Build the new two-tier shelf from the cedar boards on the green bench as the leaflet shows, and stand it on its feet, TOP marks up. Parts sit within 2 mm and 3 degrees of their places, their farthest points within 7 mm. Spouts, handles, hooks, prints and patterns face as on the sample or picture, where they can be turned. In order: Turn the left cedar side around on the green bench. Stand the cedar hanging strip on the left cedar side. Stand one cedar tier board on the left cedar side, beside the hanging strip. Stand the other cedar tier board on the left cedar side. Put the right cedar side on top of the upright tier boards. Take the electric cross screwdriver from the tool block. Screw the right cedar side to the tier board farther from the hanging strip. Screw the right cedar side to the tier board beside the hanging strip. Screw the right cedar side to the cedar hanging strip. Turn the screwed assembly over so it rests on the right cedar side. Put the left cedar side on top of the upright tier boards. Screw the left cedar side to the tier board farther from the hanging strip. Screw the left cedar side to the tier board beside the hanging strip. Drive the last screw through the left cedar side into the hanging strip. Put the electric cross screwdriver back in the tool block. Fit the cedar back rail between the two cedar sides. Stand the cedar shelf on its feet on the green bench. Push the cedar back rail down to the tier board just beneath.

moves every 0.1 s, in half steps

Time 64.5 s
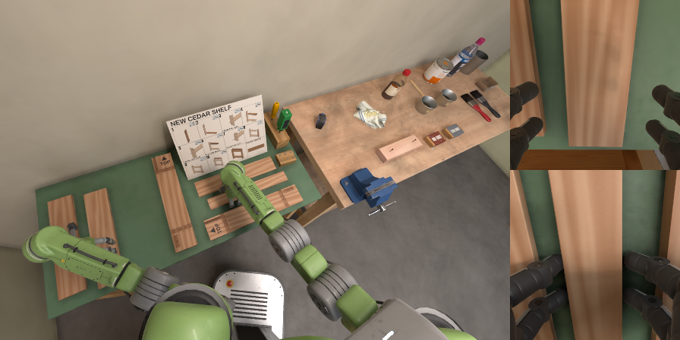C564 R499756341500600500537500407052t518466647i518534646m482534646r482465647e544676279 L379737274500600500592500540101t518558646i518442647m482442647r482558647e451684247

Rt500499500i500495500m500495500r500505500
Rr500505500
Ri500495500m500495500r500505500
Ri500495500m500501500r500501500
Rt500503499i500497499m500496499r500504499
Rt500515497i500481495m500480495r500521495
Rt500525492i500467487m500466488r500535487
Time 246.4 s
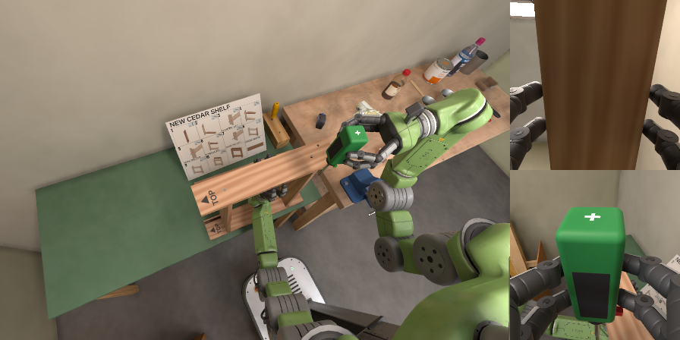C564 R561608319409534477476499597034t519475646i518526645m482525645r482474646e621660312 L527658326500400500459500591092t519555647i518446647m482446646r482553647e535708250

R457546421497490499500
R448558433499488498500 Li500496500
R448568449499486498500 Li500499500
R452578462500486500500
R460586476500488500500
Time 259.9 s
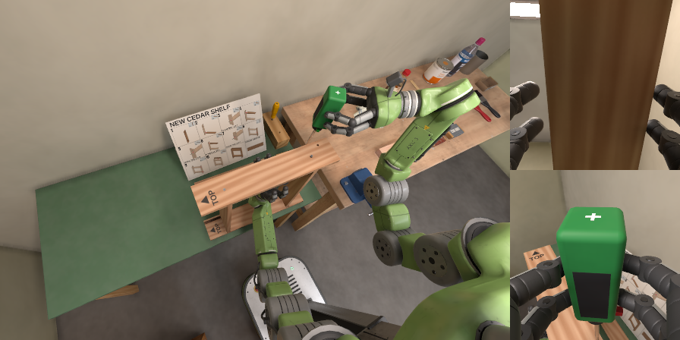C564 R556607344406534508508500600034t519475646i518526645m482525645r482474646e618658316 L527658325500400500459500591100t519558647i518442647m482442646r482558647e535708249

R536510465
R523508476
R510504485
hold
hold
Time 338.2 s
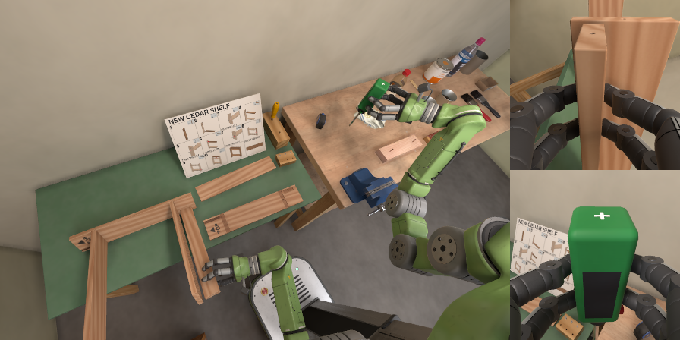C564 R612637389423533555557497582034t519479644i518529647m482528647r482478643e648679310 L480718258403512480480411540009t519509646i518485646m482485646r482510645e554692196

Ri498442462m498443463r498551460 L482430537476500491500e497504537
Ri498442462m498443463r498551460 L481432540477500488500e494496545
Ri498442462m498443463r498551460 L480436542477500488500
Ri498442462m498443463r498551460 L480440542478502490500
Ri498442462m498443463r498551460 L482450537481502493500
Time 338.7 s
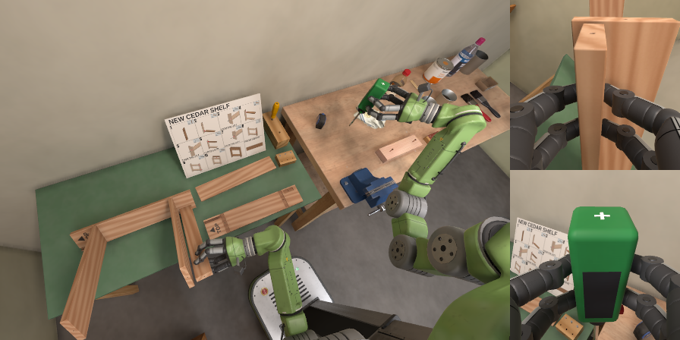C564 R612637389423533555557497582034t519479644i518529647m482528647r482478643e648678310 L475701269404518477472425559009t519509646i518485646m482485646r482510645e552691208

Ri498442462m498443463r498551460 L487462528487500495500
Ri498442462m498443463r498551460 L495480513
Ri498442462m498443463r498551460
Ri498442462m498443463r498551460
Ri498442462m498443463r498551460
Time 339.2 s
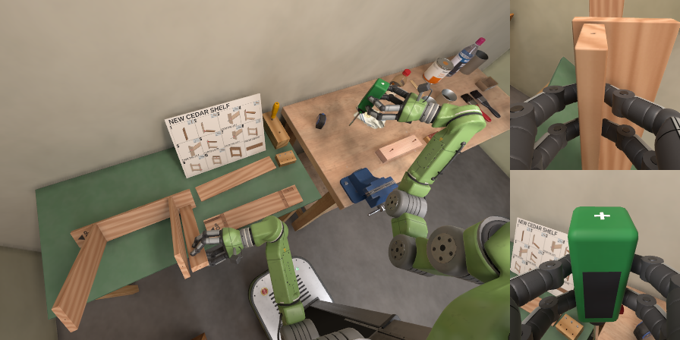C564 R612637389423533555557497582034t519479644i518529647m482528647r482478643e648678310 L473697273405519475470430564009t518509646i518485646m482485646r482510645e551691213

Ri498442462m498443463r498551460
Ri498442462m498443463r498551460 L499492503498500501500
Ri498442462m498443463r498551460 L493482514492500497500
Ri498442462m498443463r498551460 L487470528489500494500
Ri498442463m498443464r498551460 L482460541483500492500
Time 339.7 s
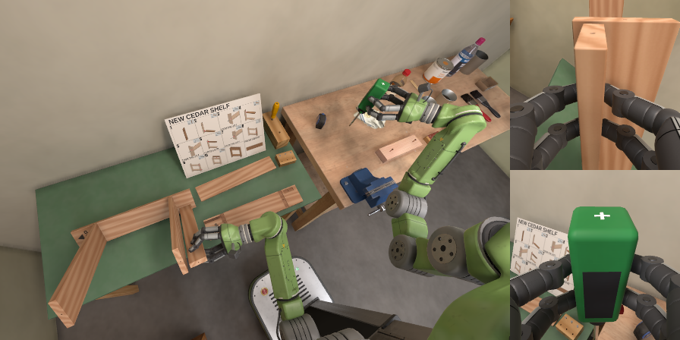C564 R612637389423533555557497582034t519479644i518529647m482528647r482478643e648678310 L472694275405519475468433567009t519509646i518485646m482485646r482510645e550690218

Ri498442463m498443464r498551460 L477456550481502491500i500548462r500456466
Ri498442462m498443463r498551460 L475456556480502489500
Ri498442462m498443463r498551460 L475458556478500490500
Ri498442462m498443463r498551460 L473462556478500490500
Ri498442462m498443463r498551460 L474466558480502489500
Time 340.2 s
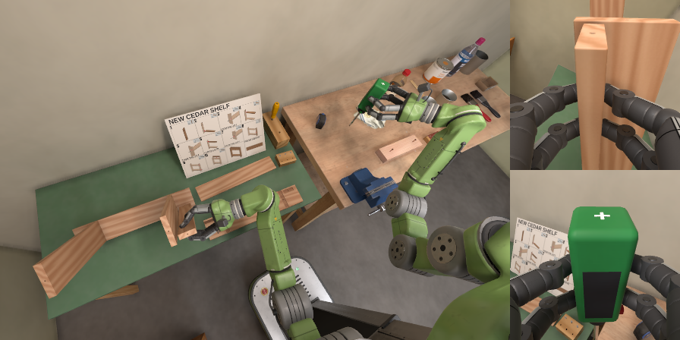C564 R612637389423533555557497582034t519479644i518529647m482528647r482478643e648678310 L465683292408523470462453580009t519509646i518485646m482485646r482510645e544684238

Ri498442463m498443464r498551460 L474468558480502489500
Ri498442463m498443464r498551460 L473472561479502492500
Ri498442462m498443463r498551460 L471474562479502492500
Ri498442462m498443463r498551460 L471478562480502489500
Ri498442462m498443463r498551460 L472482563480500489500
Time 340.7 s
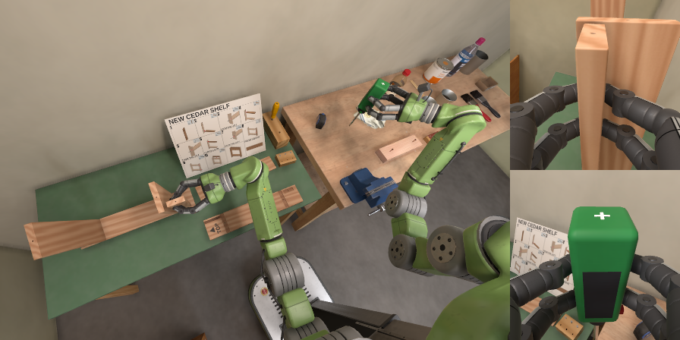C564 R612637389423533555557497582034t519479644i518529647m482528647r482478643e648678310 L457677309410525465459475588009t518510646i518485646m482485646r482510645e537675258

Ri498442463m498443464r498551460 L473486561481500491500
Ri498442463m498443464r498551460 L479488549484502494500
Ri498442462m498443463r498551460 L485490535489502496500
Ri498442462m498443463r498551460 L494492516497502497500
Ri498442462m498443463r498551460
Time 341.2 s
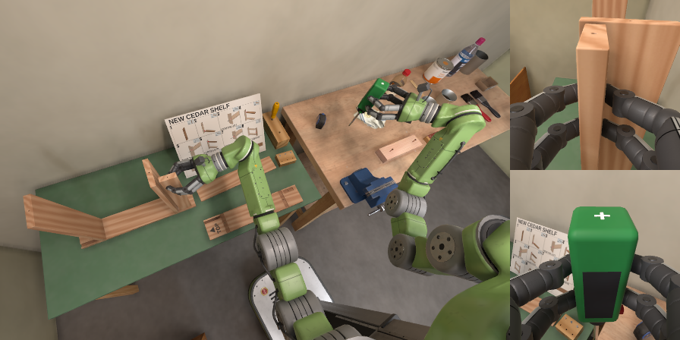C564 R612638389423533555557497582034t519479644i518529647m482528647r482478643e648678310 L451675321412526461458491590009t518510646i518485646m482485646r482509645e532665272

Ri498442463m498443464r498551460
Ri498442463m498443464r498551460 L502494495
Ri498442462m498443463r498551459
Ri498442462m498443463r498551460
Ri498442462m498443463r498551460
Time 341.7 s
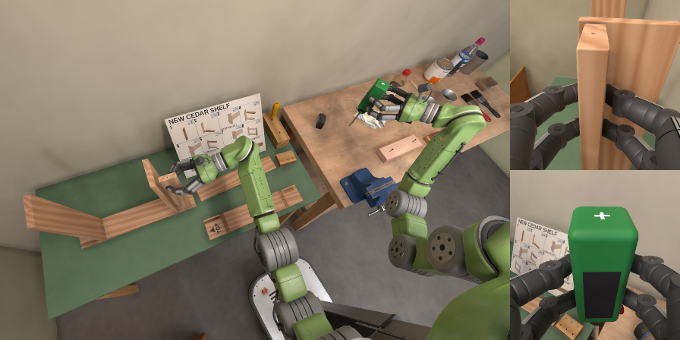C564 R612637389423533555557497582034t519479644i518529647m482528647r482478643e648678310 L451675321411526462458491590008t518510646i518485646m482485646r482509645e532665271

Ri498442462m498443463r498551460
Ri498442463m498443464r498551460
Ri498442463m498443464r498551460 L502494495503500503500
Ri498442462m498443463r498551460
Ri498442462m498443463r498551460 Lr500457467
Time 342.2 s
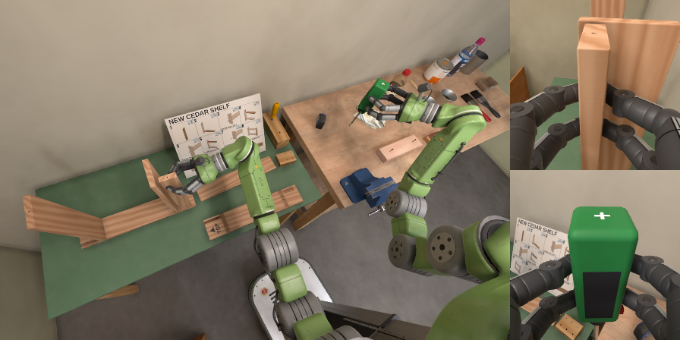C564 R612637389423533555557497582034t519479644i518529647m482528647r482478643e648678310 L451675321411526462458490590009t518510646i518485646m482485646r482509645e532666271

Ri498442462m498443463r498551460
Ri498442463m498443464r498551460
Ri498442463m498443464r498551460 L499496503501500502500
Ri498442462m498443463r498551460 L496496511498500501500
Ri498442462m498443463r498551460 L493496514497500499500
Ri498442462m498443463r498551460 L491498515497500497500
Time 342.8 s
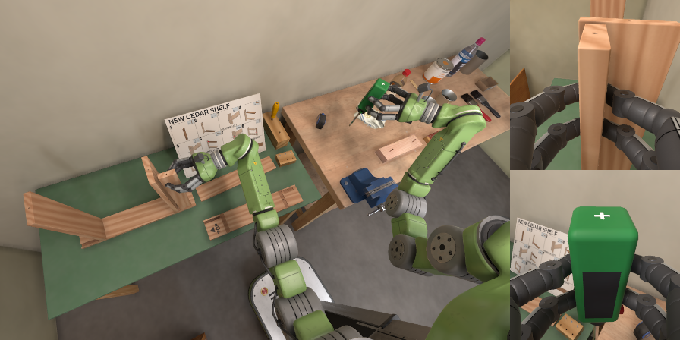C564 R612637389423533555557497582034t519479644i518529647m482528647r482478643e648678310 L450675323411525461458492591009t518510646i518485646m482485646r482509645e531663274

Ri498442463m498443464r498551460 L492498517495500498500
Ri498442463m498443464r498551460 L493498514495500498500
Ri498442462m498443463r498551460 L495498509
Ri498442462m498443463r498551460
Ri498442462m498443463r498551459
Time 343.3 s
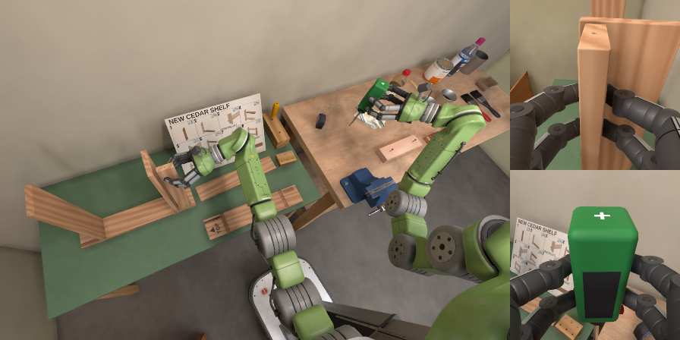C564 R612638389423533555557497582034t519479644i518529647m482528647r482478643e648678310 L449675327412525460458497591008t518510646i518485646m482485646r482509645e529659279

Ri498442463m498443464r498551460
Ri498442462m498443463r498551460 L500500496500500500500t500468479i500545467m500547467r500460472
Ri498442462m498443463r499551460 Lt500484492i500524489m500524489r500480490
Ri498442462m498443463r499551460 Lt500501500i500501500m500500501r500499500
Ri498442463m498443464r499551460 Lt500501500i500499500m500499500r500501500
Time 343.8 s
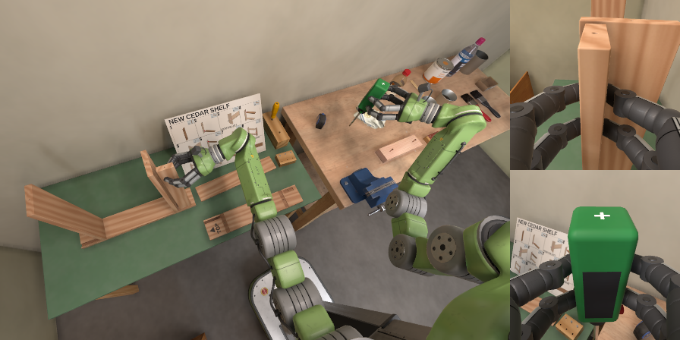C564 R612637389423533555557497582034t519479644i518529647m482528647r482478643e648678310 L449675327412526460458498591010t518511646i518485646m482485647r482511646e529659279

Ri498442463m498443464r499551460 L499500494t500501500i500498500m500498500
Ri498442462m498443463r499551459 Lt500501499i500498499m500498499r500501499
Ri498442462m498443463r499551460 Lt500502499i500497499m500497499r500502499
Ri498442462m498443463r499551460 Lt500511500i500491500m500491500r500511500
Ri498442462m498443463r499551460 Lt500519500i500485501m500487500r500519500
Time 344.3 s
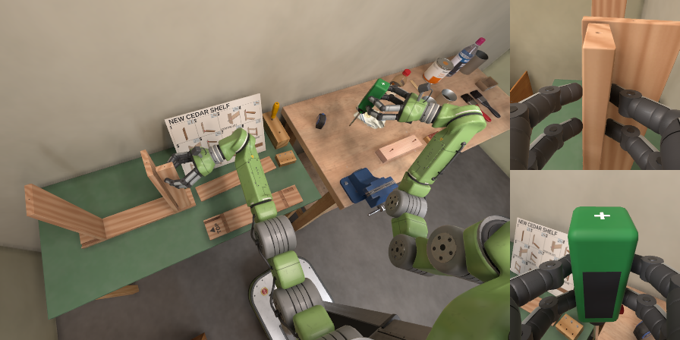C564 R612637389423533555557497582034t519479644i518529647m482528647r482478643e648678310 L449675327412525460458498591021t518517646i518480646m482480646r482516646e529659279

Ri498442463m498443464r499551460 Lt500522500i500482501m500483500r500524500
Ri498442463m498443464r499551460 Lt500518500i500481501m500482500r500520500
Ri498442462m498443464r499551460 Lt500515500i500481500m500481500r500517500
Ri498442462m498443464r499551460 Lt500515500i500481500m500481500r500516500
Ri498442462m498443463r499551459 Lt500516500i500481499m500481500r500517500
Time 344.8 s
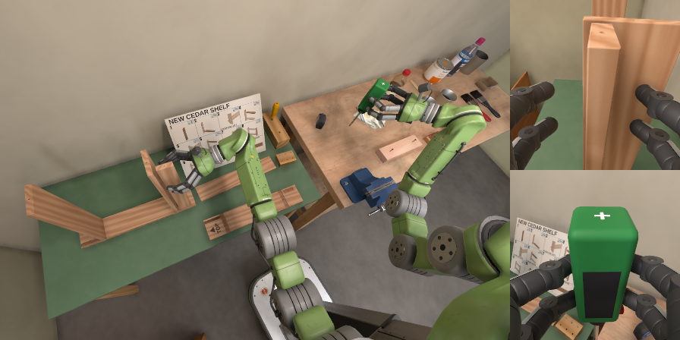C564 R612637389423533555557497582034t519479644i518529647m482528647r482478643e648678310 L449675327412525460458498591077t518546647i518453647m482453647r482545646e529660279

Ri498442462m498443463r499551459 Lt500513500r500514500
Ri498442462m498443463r499551460 Li500494500m500494500
Ri498442462m498443463r499551460 Li500499500
Ri498442462m498443463r499551460
Ri498442462m498443464r499551460
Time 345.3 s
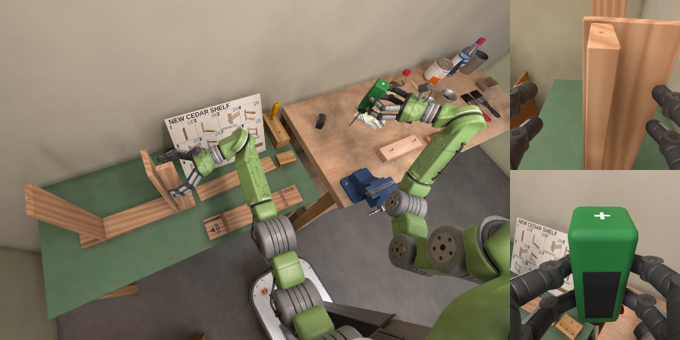C564 R612637389423533555557497582034t519479644i518529647m482528647r482478643e648678310 L449675327412525460458498591101t518558647i518441647m482442647r482558647e529660279

Ri498442462m498443464r499551460
Ri498442462m498443463r499551460
Ri498442462m498443463r499551460
Ri498442462m498443463r499551460
Ri498442462m498443464r499551460
Ri498442462m498443464r499551460 L500498496
Ri498442462m498443463r499551460 L509494500
Ri498442462m498443463r499551460 L523492507
Ri498442462m498443463r499551460 L534490513
Ri498442462m498443464r499551460 L537488514
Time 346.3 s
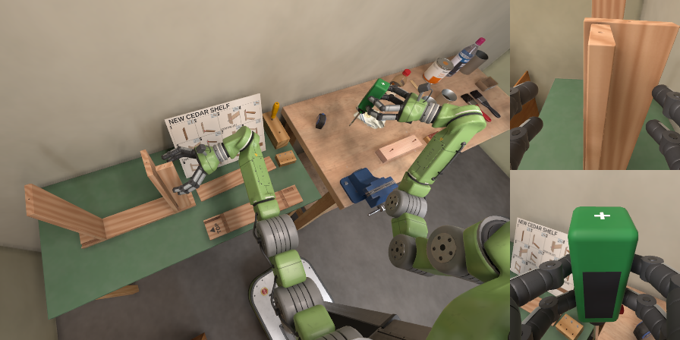C564 R612637389423533555557497582034t519479644i518529647m482528647r482478643e648678310 L453674329412525460458498591101t518558647i518441647m482442647r482558646e531659280

Ri498442462m498443464r499551460 L549490515504498500500
Ri498442462m498443464r499551460 L562496516511496499500
Ri498442462m498443463r499551460 L561514507520490500500
Ri498442462m498443463r499551460 L546530494527486501500
Ri498442462m498443464r499551460 L535542486531484501500
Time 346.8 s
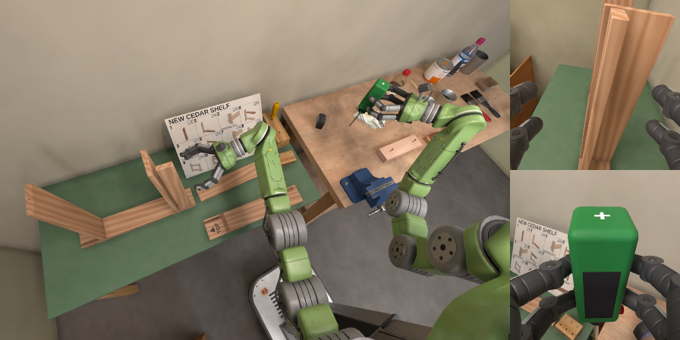C564 R612637389423533555557497582034t519479644i518529647m482528647r482478643e648678310 L467676333414530458453486587101t518559647i518441647m482442647r482558646e537658283

Ri498442462m498443464r499551460 L533544485534482502500
Ri498442462m498443464r499551460 L534544487535482499500
Ri498442462m498443463r499551460 L534542487533482500500
Ri498442462m498443463r499551460 L534540489533480500500
Ri498442462m498443464r499551460 L534542489533480500500
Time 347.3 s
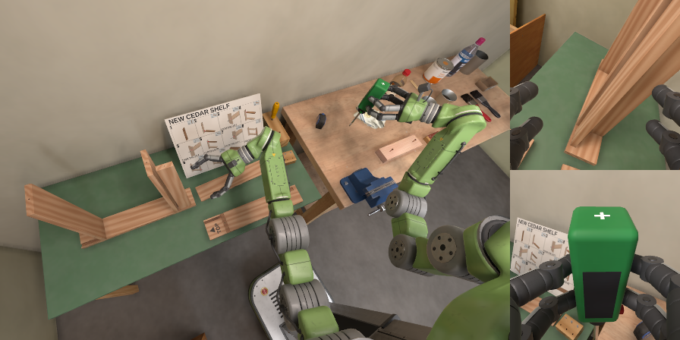C564 R612637389423533555557497582034t519479644i518529647m482528647r482478643e648678310 L476688330420541456441463572101t518558647i518441647m482442647r482558646e539662281

Ri498442462m498443464r499551460 L535540490533480500500
Ri498442462m498443464r499551460 L535538490532478498500
Ri498442462m498443463r499551460 L535536490532478498500
Ri498442462m498443463r499551460 L536536492530478499500
Ri498442462m498443464r499551460 L539536493530478499500
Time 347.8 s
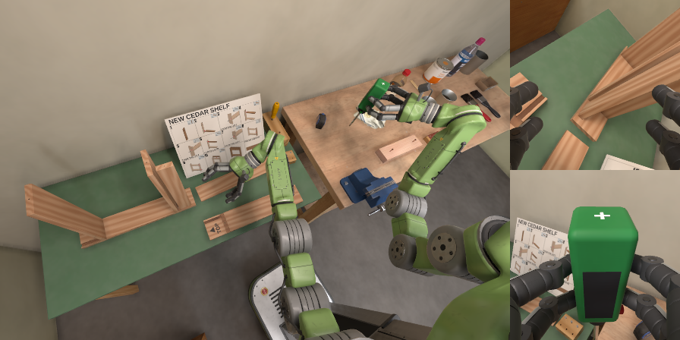C564 R612637389423533555557497582034t519479644i518529647m482528647r482478643e648678310 L486699329428554456430445545101t518559647i518441647m482442647r482558646e542664279

Ri498442462m498443464r499551460 L539534493530476499500
Ri498442462m498443464r499551460 L539534493530476499500
Ri498442462m498443464r499551460 L539532493528474498500
Ri498442462m498443464r499551460 L541530494528474498500
Ri498442462m498443464r499551460 L542530496528474498500
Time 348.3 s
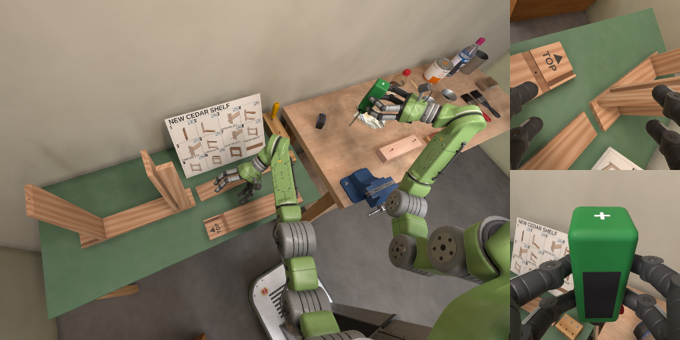C564 R612637389423533555557497582034t519479644i518529647m482528647r482478643e648678310 L498709328439567458423436509101t518559647i518441647m482442647r482558646e544663277

Ri498442462m498443464r499551460e498500501 L544530495528474498500e509510496
Ri498442462m498443464r499551460 L544528495525472497500e506508495
Ri498442462m498443464r499551460 L544526495525472497500
Ri498442462m498443464r499551460 L545522497525472497500
Ri498442462m498443464r499551460 L547524496523470498500e508506494
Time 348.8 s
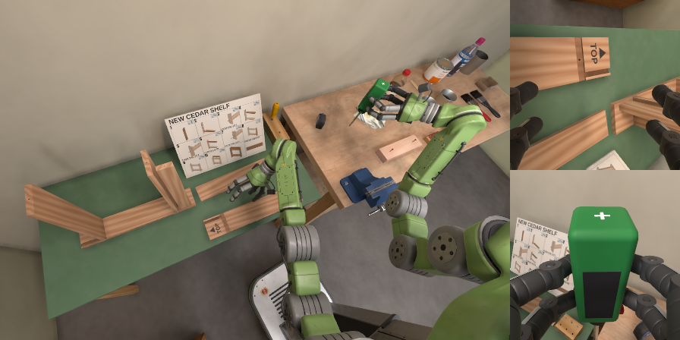C564 R612637389423533555557497582034t519479644i518529647m482528647r482478643e648678310 L509717328449577461424439478101t518559647i518441647m482442647r482558646e547664275

Ri498442462m498443464r499551460 L547522496523470498500e509506496
Ri498442462m498443464r499551460 L547522496523470496500e508502494
Ri498442462m498443464r499551460 L549518497523468496500e508502494
Ri498442462m498443464r499551460 L549520497521468497500e509508496
Ri498442462m498443464r499551460 L549518497519468498500e509506496
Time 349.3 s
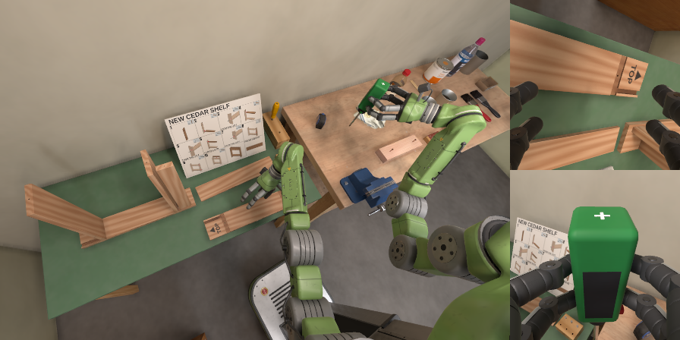C564 R612638389423533555557497582034t519479644i518529647m482528647r482478643e648678309 L524724329462586466436449443101t518559647i518441647m482442647r482558646e550665272

Ri498442462m498443464r499551460 L552514498518468496500
Ri498442462m498443464r499551460 L554514497518468496500
Ri498442462m498443464r499551460 L553514496518466496500e511508491
Ri498442462m498443464r499551460 L551514496518466496500e511512491
Ri498442462m498443464r499551460 L554512497516466497500e511506491
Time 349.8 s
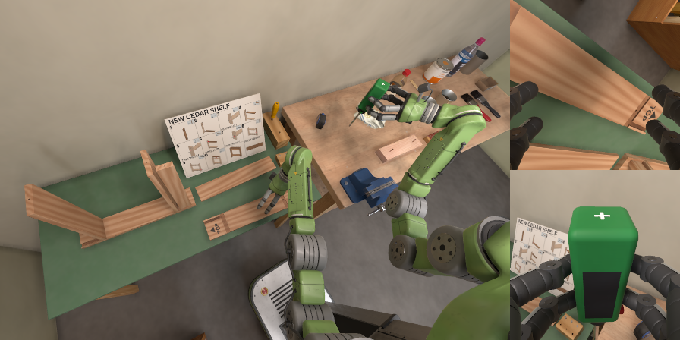C564 R612638389423533555557497582034t519479644i518529647m482528647r482478643e648678310 L539728329474592471456462418101t518559647i518441647m482442647r482558646e553667269

Ri498442462m498443464r499551460 L554510497516466497500
Ri498442462m498443464r499551460 L556512497516466497500
Ri498442462m498443464r499551460 L556510497514466496500
Ri498442462m498443464r499551460 L556508497514466496500
Ri498442462m498443464r499551460e500500500 L556510497514466496500e514516487
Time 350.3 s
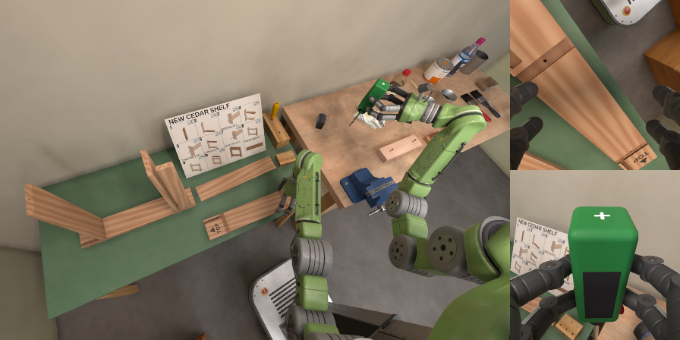C564 R612637389423533555557497582034t519479644i518529647m482528647r482478643e648678310 L553731329484596477482474405101t518559647i518441647m482442647r482558646e556667266

Ri498442462m498443464r499551460e499500498 L556510497514466498500e513522485
Ri498442462m498443464r499551460 L557508496514466496500
Ri498442462m498443464r499551460 L557506496514464496500
Ri498442462m498443464r499551460 L558508493514464496500
Ri498442462m498443464r499551460 L559506495514466496500
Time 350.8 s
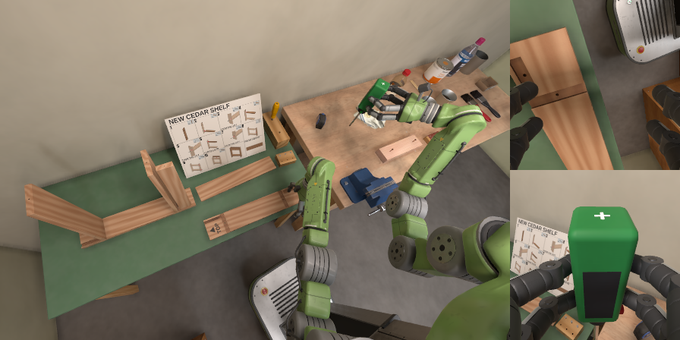C564 R612637389423533555557497582034t519479644i518529647m482528647r482478643e648678309 L570734329493599486516488402101t518559647i518441647m482442647r482558646e560670262

Ri498442462m498443464r499551460 L559508495514466496500
Ri498442462m498443464r499551460 L558506493514466496500
Ri498442462m498443464r499551460 L558506491515468495500
Ri498442462m498443464r499551460 L549506493513472494500
Ri498442462m498443464r499551460 L537504494509478496500
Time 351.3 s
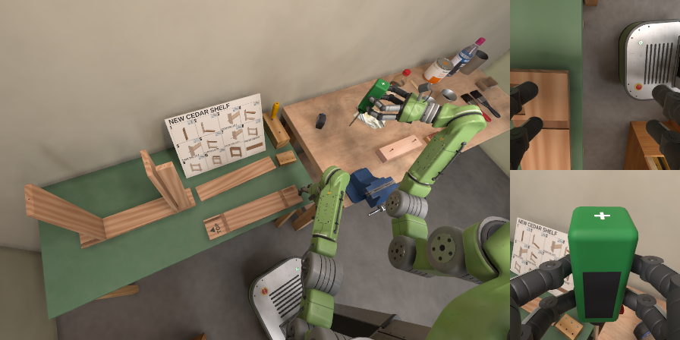C564 R612637389423533555557497582034t519479644i518529647m482528647r482478643e648678309 L586737328499600497545498411101t518559647i518441647m482442647r482558646e564672256

Ri498442462m498443464r499551460 L521500497505488498500
Ri498442462m498443464r499551460 L507500497
Ri498442462m498443464r499551460
Ri498442462m498443464r499551460 L498498496500500500500
Ri498442462m498443464r499551460
Ri498442462m498443464r499551460
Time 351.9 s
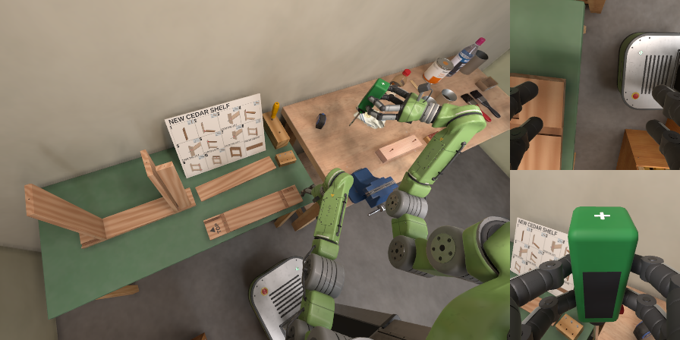C564 R612637389423533555557497582034t519479644i518529647m482528647r482478643e648678309 L589737328500600499550499413101t518559647i518441647m482442647r482558646e564672255

Ri498442462m498443464r499551460 B502503499
Ri498442462m498443464r499551460 B505512497
Ri498442462m498443464r499551460 B510523495
Ri498442462m498443464r499551460 B516534493
Ri498442462m498443464r499551460 B520542491
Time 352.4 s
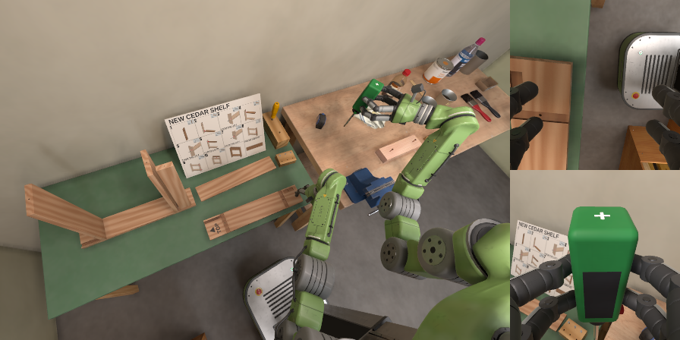C564 R604637388424532556558497581034t519479644i518529647m482528647r482478643e639678308 L579737327500600499548500412101t518559647i518441647m482442647r482558646e555672255

Ri498442462m498443464r499551460 B523550489
Ri498442462m498443464r499551460 B526555488
Ri498442462m498443464r499551460 B528559487
Ri498442462m498443464r499551460 B528560487
Ri498442462m498443464r499551460 B528559487
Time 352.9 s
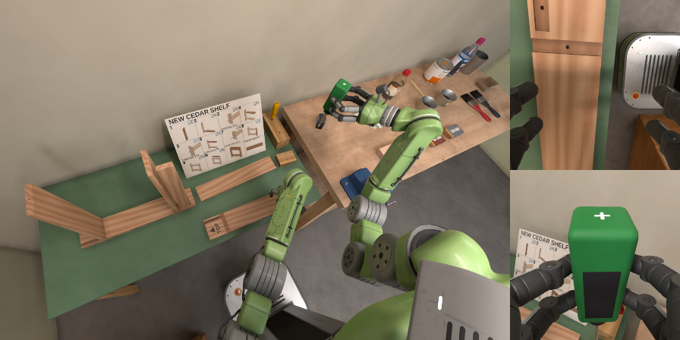C564 R579638385426533559562497579034t519479644i518529647m482528647r482478643e611678303 L553737326500600499544499410101t518559647i518441647m482442647r482558646e524672254

Ri498442462m498443464r499551460 B526555488
Ri498442462m498443464r499551460 B524551489
Ri498442462m498443464r499551460 B521544491
Ri498442462m498443464r499551460 B517536492
Ri498442462m498443464r499551460 B512526494
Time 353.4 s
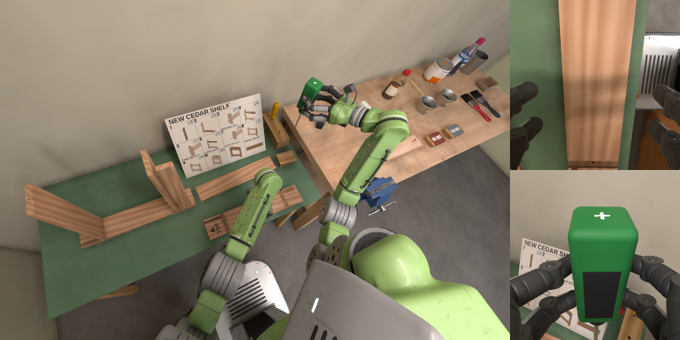C564 R555637383429533562565496576034t519479644i518529647m482528647r482478643e586678301 L527737325500600499541499409101t518559647i518441647m482442647r482558646e497672255

Ri498442462m498443464r499551460 B507516496
Ri498442462m498443464r499551460
Ri498442462m498443464r499551460
Ri498442462m498443464r499551460
Ri498442462m498443464r499551460
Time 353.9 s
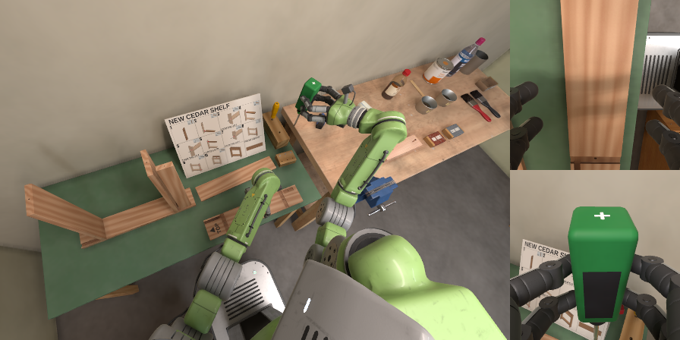C564 R556637383429532563565497576034t519479644i518529647m482528647r482478643e582678300 L526737325500600499540500408101t518559647i518441647m482442647r482558646e493672255

Ri498442462m498443464r499551460
Ri498442462m498443464r499551460
Ri498442462m498443464r499551460
Ri498442462m498443464r499551460
Ri498442462m498443464r499551460
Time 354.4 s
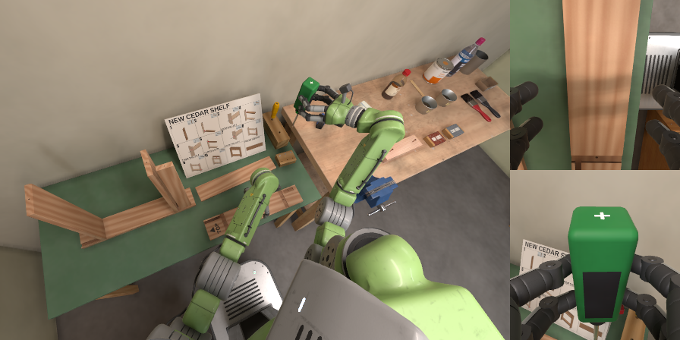C564 R554637383429533562565497576034t519479644i518529647m482528647r482478643e582678300 L525737325500600499540499408101t518559647i518441647m482442647r482558646e493672255

Ri498442462m498443464r499551460
Ri498442462m498443464r499551460 L501504497
Ri498442462m498443464r499551460 L502520496
Ri498442462m498443464r499551460 L509538495
Ri498442462m498443464r499551460 L513554495
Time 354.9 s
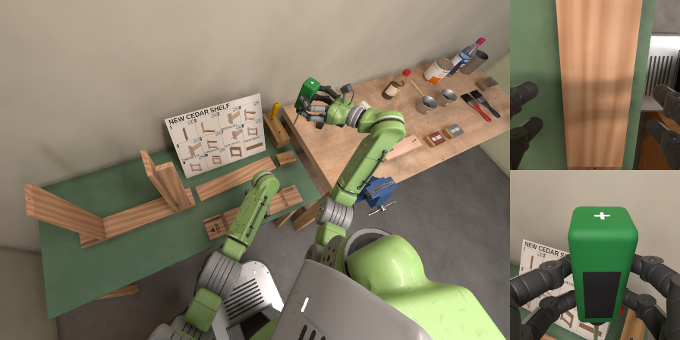C564 R554637383429533562565497576034t519479644i518529647m482528647r482478643e582678300 L526741325500600499540499408101t518559647i518441647m482442647r482558646e494674255

Ri498442462m498443464r499551460 L513560495
Ri498442462m498443464r499551460 L509552495
Ri498442462m498443464r499551460 L504540495
Ri498442462m498443464r499551460 L499530498
R497496495i498442462m498443464r499551460 L498522497
